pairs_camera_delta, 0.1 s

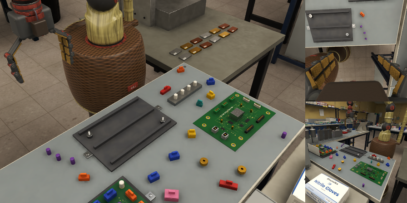R -299 -85 807, -1 76 65, -70 45 -55, 132. Base. Camera 1610, 1 -76 -65

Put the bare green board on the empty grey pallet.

position x=+46 y=+1 z=+10 rotation rx=+0.0 ry=+0.0 rz=-0.1 grip=-40 | base forward=+0 left=+0 turn_left=+0.0
